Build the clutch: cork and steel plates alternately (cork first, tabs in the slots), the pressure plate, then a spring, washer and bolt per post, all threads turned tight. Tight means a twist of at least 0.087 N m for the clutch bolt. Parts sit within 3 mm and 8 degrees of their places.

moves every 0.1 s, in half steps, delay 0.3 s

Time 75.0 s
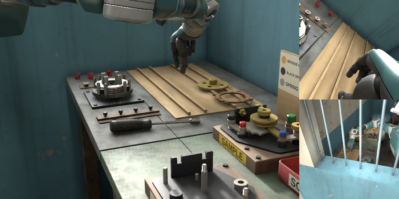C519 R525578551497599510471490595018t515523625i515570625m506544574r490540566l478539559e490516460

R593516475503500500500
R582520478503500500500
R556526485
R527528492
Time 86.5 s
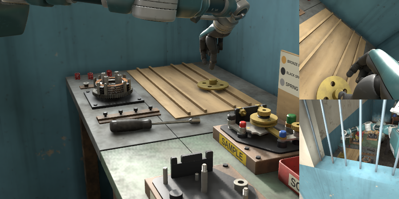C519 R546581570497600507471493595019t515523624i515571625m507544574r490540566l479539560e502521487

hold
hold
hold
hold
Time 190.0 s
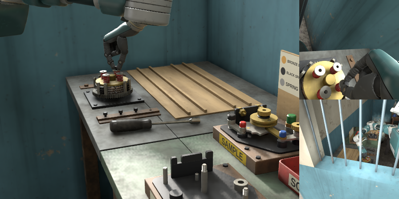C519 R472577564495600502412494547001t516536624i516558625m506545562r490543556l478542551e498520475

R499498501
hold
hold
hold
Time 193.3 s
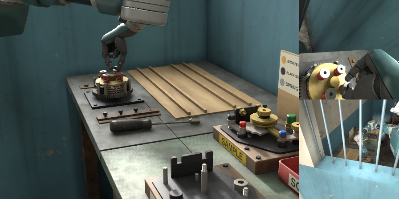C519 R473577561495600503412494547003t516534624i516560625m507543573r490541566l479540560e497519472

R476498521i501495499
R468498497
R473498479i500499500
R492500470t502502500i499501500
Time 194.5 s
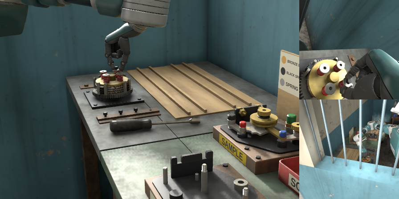C519 R474577563495600503412494546005t515534625i515565626m507544574r490541566l479540560e499520476

R480498475
R499500469t504503499
R516502473t507505499
R527500494
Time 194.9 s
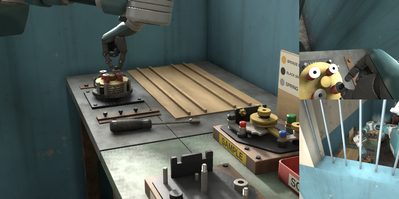C519 R470577565496600503412495547007t510530625i516560625m507544574r490541566l479540560e498520475

R526500517t501501500
R510500532
R499498538t499500500
R497500527
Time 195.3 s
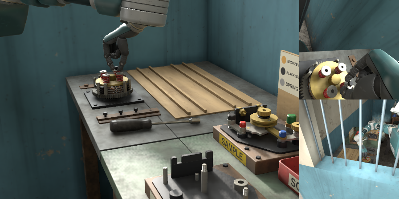C519 R473577561495600502412494546004t516534624i516561626m507544574r490541566l479540560e497520473

hold
hold
hold
R496498501
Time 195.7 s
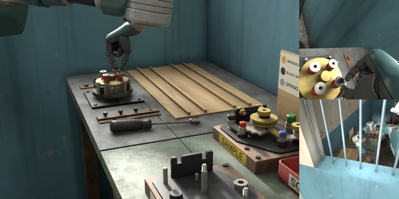C519 R474577567495600502412495547003t515534624i515560626m507544574r490541566l479540560e499521477

hold
R489498499
R473498497e499496496
R469498490e496492487
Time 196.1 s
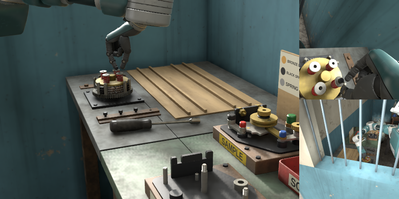C519 R474577566495600503412495547003t515534624i515560626m507544574r490541566l479540560e499521477

R481500476
R497502470t504504500
R514502474t507505500
R526500493
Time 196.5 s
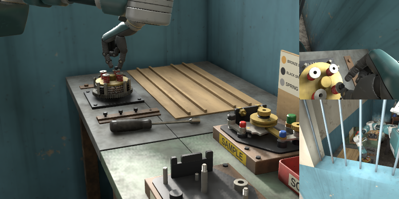C519 R470577565496600503412495547007t510529625i515560626m507544574r490541566l479540560e498519475

R526500514t500501500
R511500528t499499500
R497500535t499499500
R482500524i500494499
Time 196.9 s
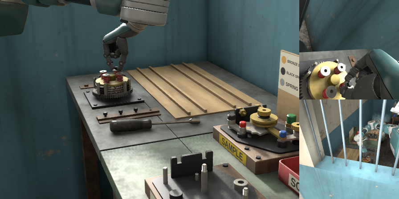C519 R473577561495600502412494547004t516534624i516562626m507544574r490541566l479540560e497520473

R469498504i500498499
R470496484
R485498471i500501500
R505500469t505504499
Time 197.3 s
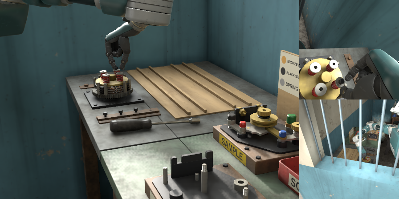C519 R472577566495600502412495547003t515533624i516560626m507544574r490541566l479540560e499520477

R521502481t506506499
R528502502t502503499e501494501
R522500521t500501500
R507498532t499499500
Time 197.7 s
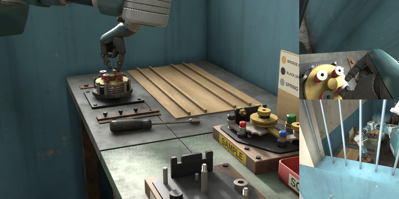C519 R471577561495600503412495547005t515532624i516560625m507544574r490541566l479540560e497520472

R491498535i499495499
R472498517
R465498494
R476498476i500501500
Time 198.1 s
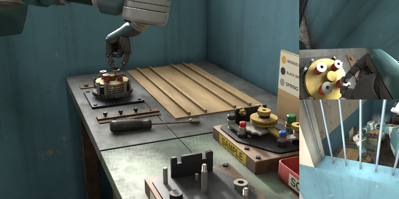C519 R474577565495600502412494547004t515534624i516562626m507544574r490541566l479540560e499520477

R493500468t503503500i500501500
R511502474t507505500
R526502490t505505500
R528502510t501501500
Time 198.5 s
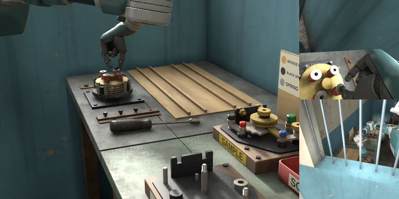C519 R470577564496600503412495547008t510529624i516560625m507544574r490541566l479540560e497520473

R516500526t499500500
R501498534e513498529
R483498529i500494499e510496523
R468498507
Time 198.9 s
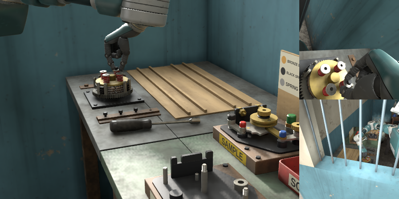C519 R474577562495600502412494546005t516534624i516564626m507544574r490541566l479540560e498520474

R467498484i500499500
R482500474
R502502469
R517502477t508505500
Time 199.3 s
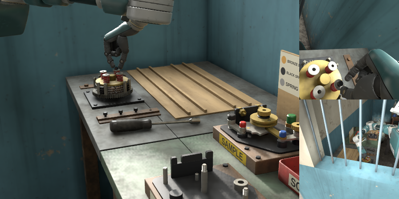C519 R471577566496600503412495547005t513532625i516560626m507544574r490541566l479540560e499520476

R527500497
R522500518t501501500
R510500532t499499500
R497498535i499498499
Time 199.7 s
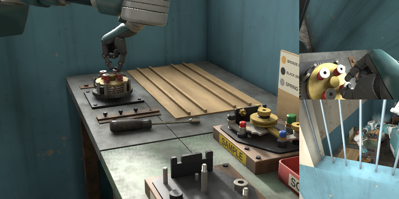C519 R473577561495600503412495547003t516534625i516560626m507544574r490541566l479540560e497520472

R478498523i500495499
R467498500
R471498480i500499500e493492480
R489500470i500501500
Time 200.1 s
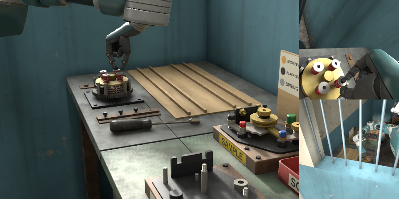C519 R473577566495600502412494547004t516533625i516561626m507544574r490541566l479540560e499520477

R507502469t506504499i500501500
R521502484t505506499
R529500506t501502500
R519500524
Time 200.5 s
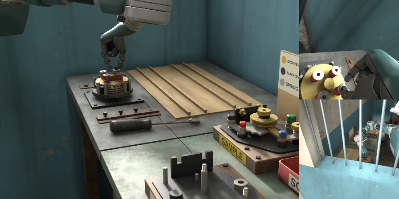C519 R470577562495600503412495547006t513531625i516560626m507544574r490541566l479540560e497519472

R502500536t499499500
R497500532i499495499
R495500515
R494498503
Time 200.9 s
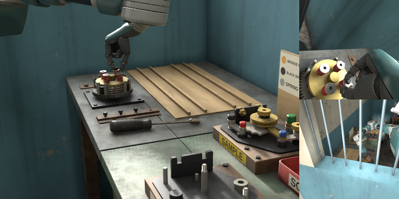C519 R474577563495600503412494546005t516534625i516565627m507544574r490541566l479540560e498520475

hold
Ri500501500
hold
R496500501
